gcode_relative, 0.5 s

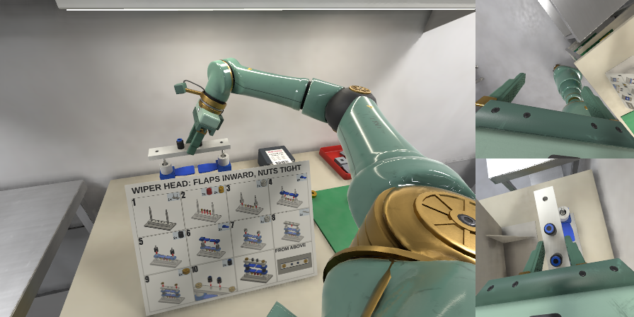R 540 -362 250, 28 41 -87, 82 -57 0, 39. L 425 303 402, 0 0 -100, 0 -100 0, 110. Base. Head -49 35. Camera 105 -66 568, 54 -61 -58, -75 -66 0

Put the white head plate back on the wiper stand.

T1 G91 G1 X11.0 Y-13.3 Z-10.8 A0.0 B0.0 C0.0 S29.4
